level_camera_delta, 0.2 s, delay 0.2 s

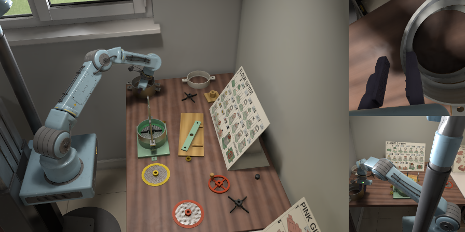R -227 1084 1454, -42 91 6, 14 0 99, 24. Camera 1153, -2 67 75, 100 4 0

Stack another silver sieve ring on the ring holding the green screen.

R500511498
